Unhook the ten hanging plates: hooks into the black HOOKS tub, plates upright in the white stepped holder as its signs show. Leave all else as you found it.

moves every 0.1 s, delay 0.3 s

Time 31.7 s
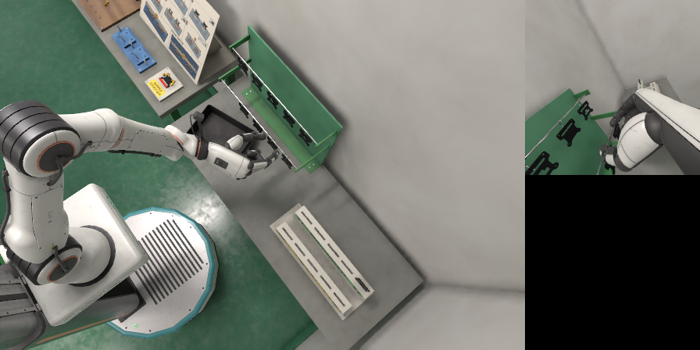C573 R504739348574543552558498419028t522532676i522601678m509562605r486557594l469556585e408625302

R481487547
R482488545
R483489542
R487491533
R492493521
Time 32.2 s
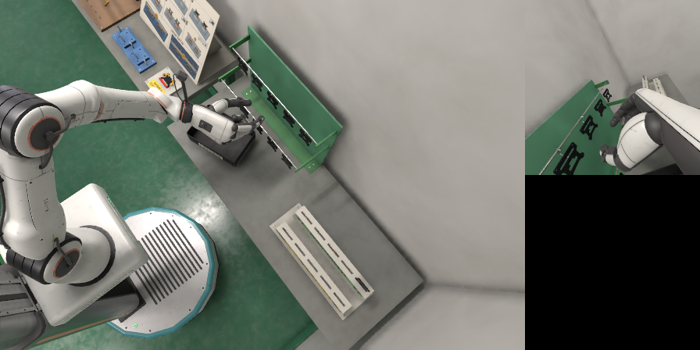C573 R492732374574543552558498419028t522532676i522601678m509562605r486557594l469556585e399627310

R496496510
hold
R500499499501499501500
hold
hold
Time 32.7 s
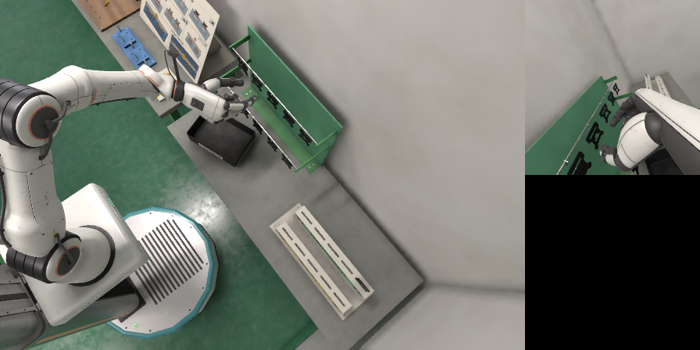C573 R487729387574544552558498419028t522532676i522601678m509562605r486557594l469556585e395630315

R500499498
hold
hold
hold
hold
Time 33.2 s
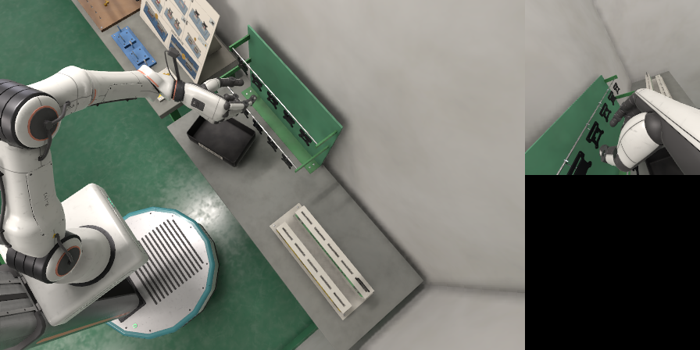C573 R487729387573544553559499419028t522532676i522601678m509562605r486557594l469556585e395629315

hold
R501499497
hold
hold
hold
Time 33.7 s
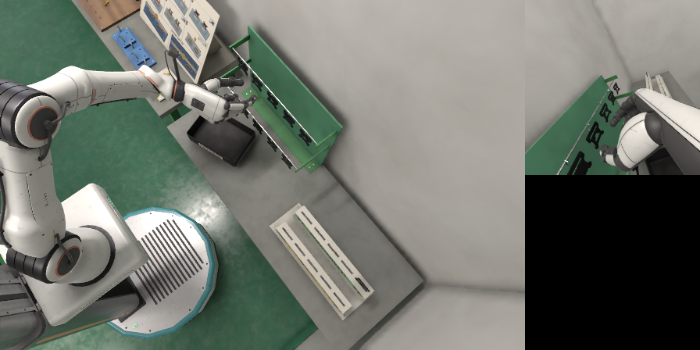C573 R487729387573544553559499419028t522532676i522601678m509562605r486557594l469556585e395629315

R504498502
R510498506499500499500
R513499509
R512499509500499500500
R511498507
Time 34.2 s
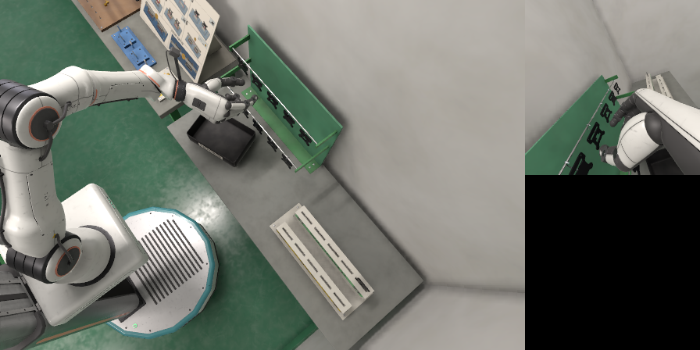C573 R488729388573544553559499419028t522532676i522601678m509562605r486557594l469556585e396630315

R509498505
R505499502
hold
hold
Rt500502500i500497500
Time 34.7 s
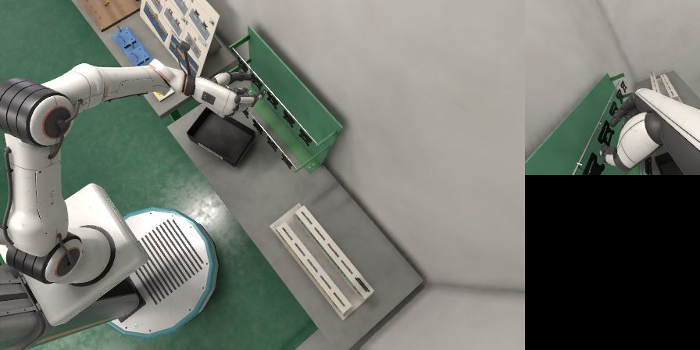C573 R495729393573544553560498420028t522532676i522601678m509562605r486557594l469556585e399633317

Rt500504500i500495500
Ri499495500
Rt499504500i499495500
Rt500503500i500495500
Rt500503500i500494500
Rt500499500i500498499
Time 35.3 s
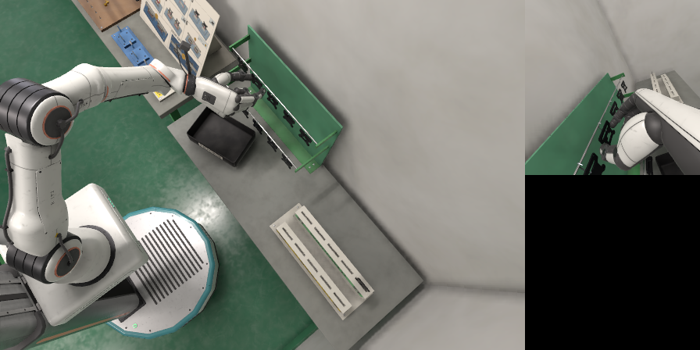C573 R495729393573544553560498420023t522536676i522597678m509562605r486557594l469556585e399633317

Rt500503499i500495498m499500498r500500498l501500498
Rt500505499m500499495r500500496l501501496
Rr500500496
Rm500500495r500500496l501501496
Rm500500495r500500496l500501497
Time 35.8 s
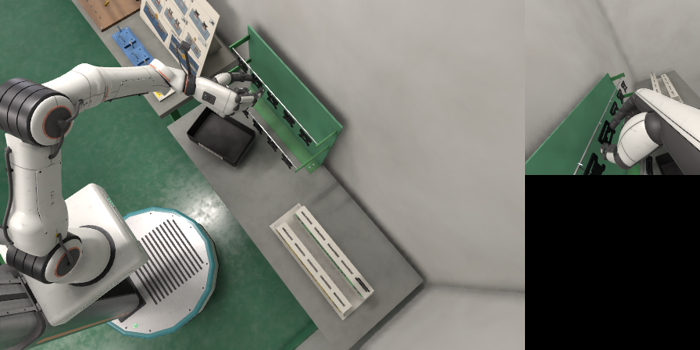C573 R495729393573544553560498420020t521536677i522593678m509562605r486557594l469556584e399633317

Rr500501496l500501497
R500498499499500501500m500501496r500501497l500500497
R500497499495500506500
R501495499491501511500t501505499r500502498
R501493498489501514500
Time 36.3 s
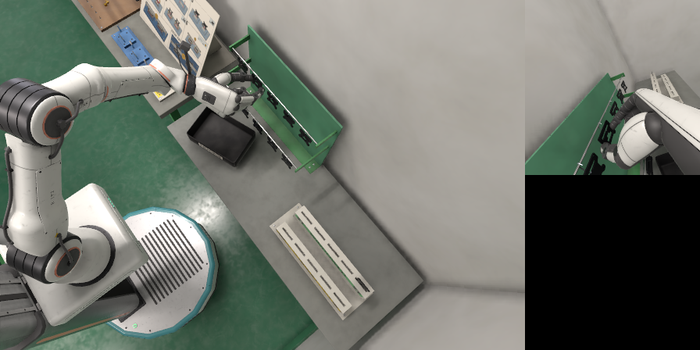C573 R495729393573544553560498420019t521537676i521593677m509562597r486557587l469558578e399633317

R499494498489500515500
R498493498490500515500
R497493497490500514500
R497493496492499511500
R496494495495499507500
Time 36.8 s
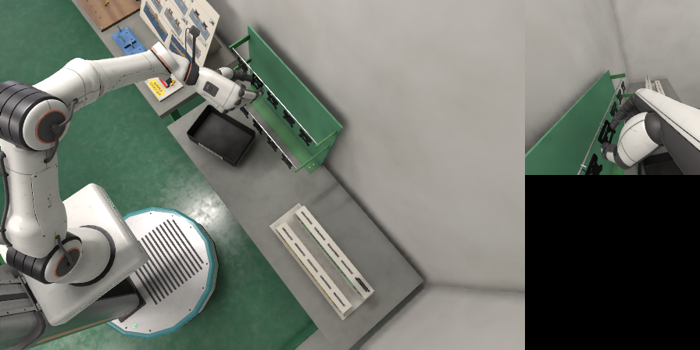C573 R494728392562565544560497420019t522538676i521593678m509563594r486559584l469557576e399630313

R495494495498500503500
R496492496499500501500
R497491496
R497490496
R495489495
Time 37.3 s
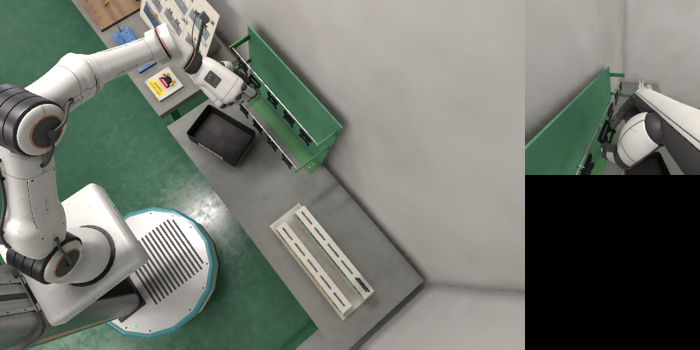C573 R491726390550579535560498420019t522538676i521593678m509563594r486559584l469557576e399628311

R492490492
R491493482
R493496471501500499500
R508503462502500498500
R522509457502500498500
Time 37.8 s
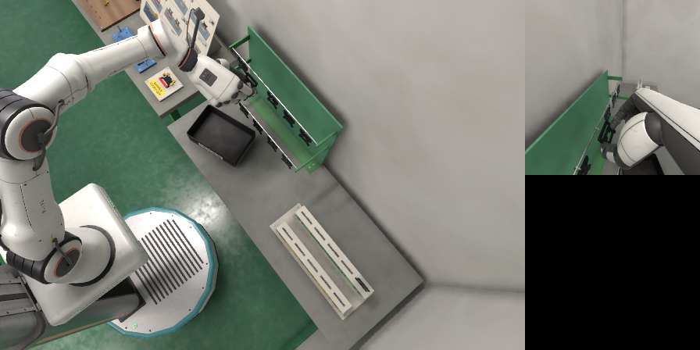C573 R489721388549580535561497420019t522538676i521593678m509563594r486559584l469557576e397624307

R530512454502501498500
R530510453503501497500
R529510453503500497500
R528511454502500497500
R529511453502501497500
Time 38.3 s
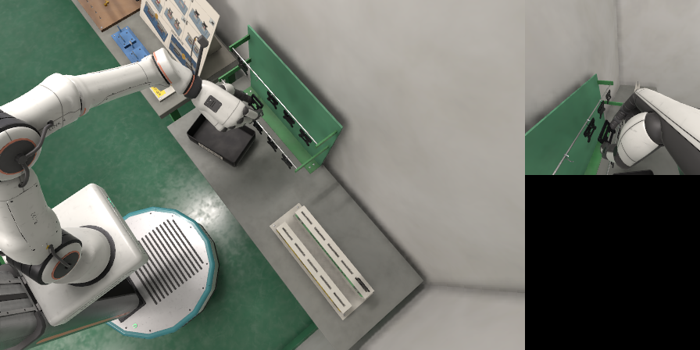C573 R495724369552577538561498420019t522538676i521593678m509563594r486559584l469557576e397619297

R530511453502501497500
R529511454502501497500
R529512453502501497500
R528511454502501496500
R528512454503501496500
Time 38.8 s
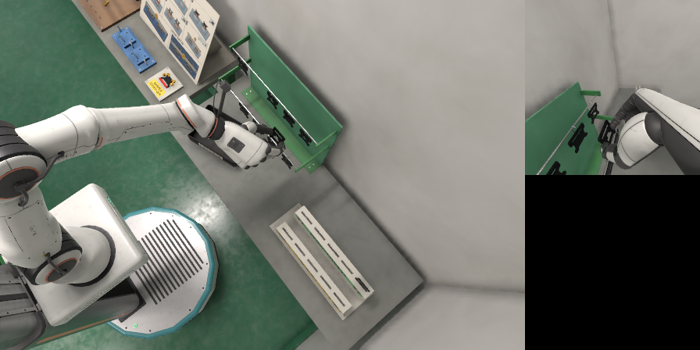C573 R512730345555572541561499421019t522538676i521593678m509563594r486559584l469557576e402617288

R528514455503500496500
R529515453503501496500t499505499i501496500
R528515453503501496500
R528514454503501496500
R528515454503501496500
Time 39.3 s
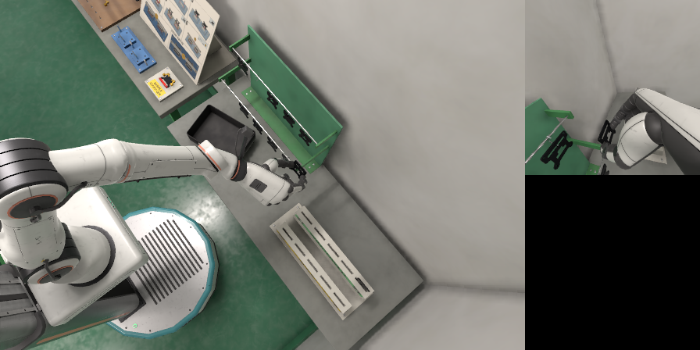C573 R529737320559567545561499421019t522538676i521593678m509563594r486559584l469557576e412619282

R527517453503501495500
R526518453503501495500
R526518454504501495500
R526518454504501495500
R526519453504501495500
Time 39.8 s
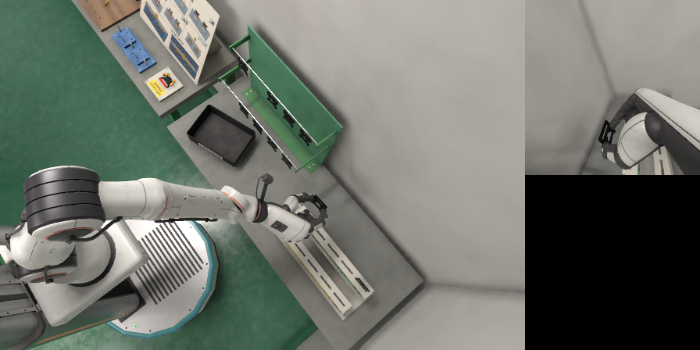C573 R545746296563560549561500421019t520538676i522594678m509563594r486559584l469557576e427626274

R526518455503501495500t501504499
R525519454503501495500
R523519457504501495500
R521519459504501495500
R517514468502501496500
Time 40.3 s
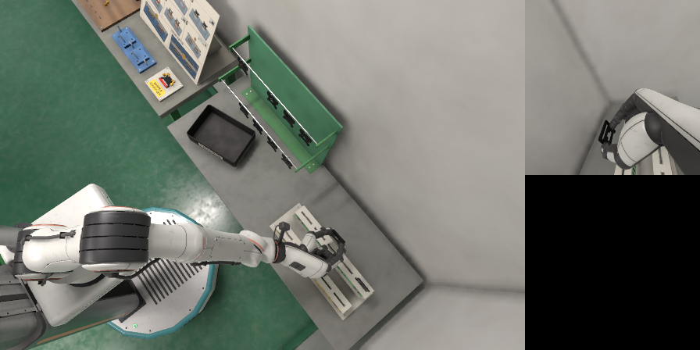C573 R560756271568552553561501421019t520538676i522594678m509563594r486559584l469557576e442639261

R511509479501501497500
R506503490
hold
hold
hold
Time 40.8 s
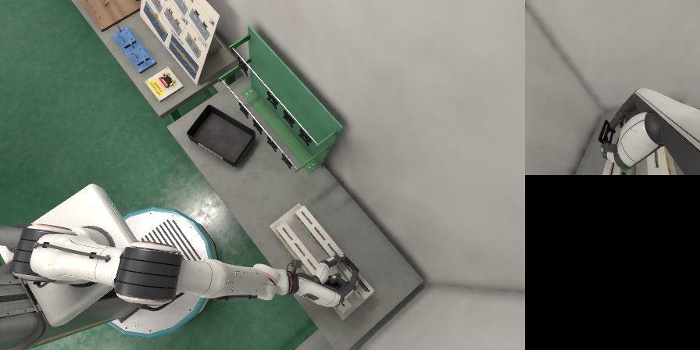C573 R570765253571544556561501421019t521538676i522594678m509563594r486559584l469557576e451652249

hold
hold
Rt502504500
hold
hold
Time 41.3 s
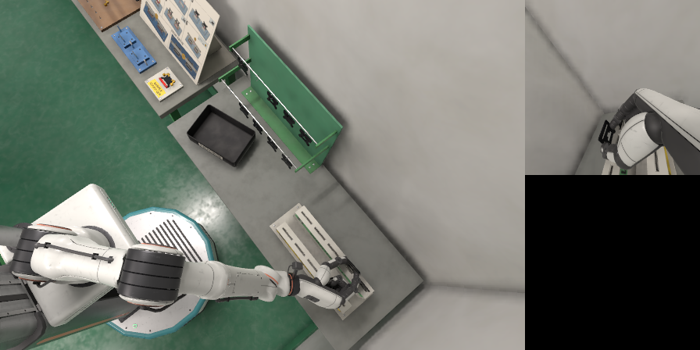C573 R571765252571543555561501421019t521538676i522594678m509563594r486559584l469557576e452653249

hold
hold
R498498501
hold
R498498501
hold
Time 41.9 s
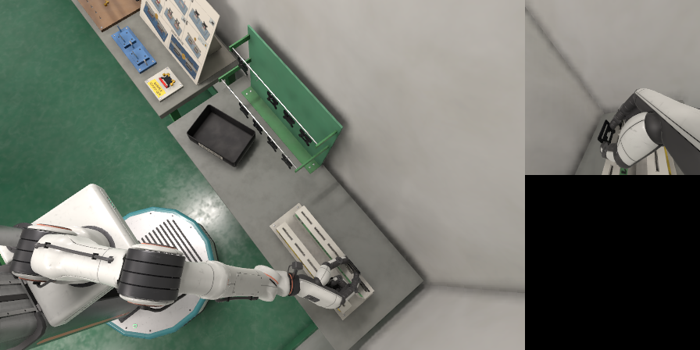C573 R571765252571543555561501420019t522538677i522594678m509563594r486559584l469557576e452653249

hold
R498503500500500499500
R497508500499501498500
R497509500
R498507501
R498506500
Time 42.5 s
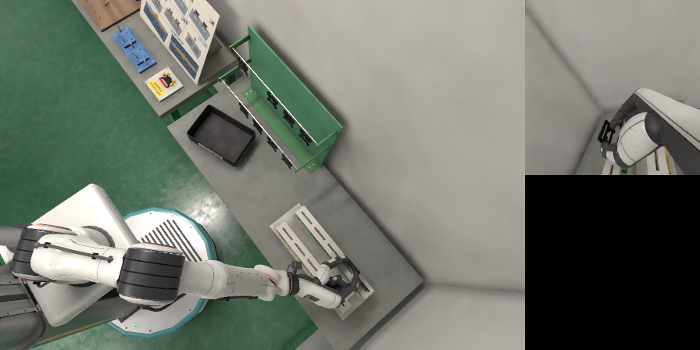C573 R571766253572543555561501421019t522538677i522594678m509563594r486559584l469557576e452654249

R498506500t500503499i500497499
Rt500501500i500499500
Rt500499500i500501500
Rt500499500i500501500
Rt500498500i500502500
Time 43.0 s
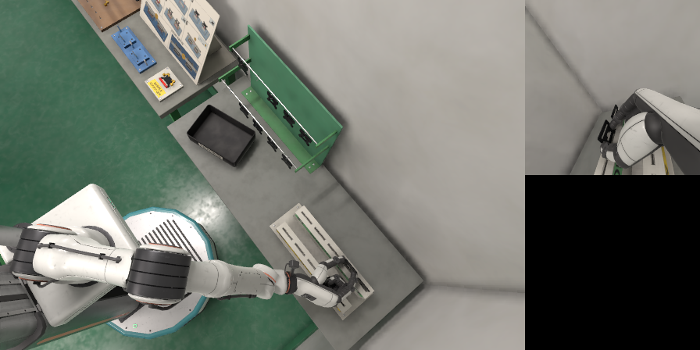C573 R570771252572543554560499420019t522538677i522594678m509563594r486559584l469557576e454657249

Rt500497500i500503500
Rt500495500i500506500m500500502r500499502l500500501
Rm500500503r500499503l501498503
Rt500498500i500503500l501499506
Rm499499508r500500503l501499506
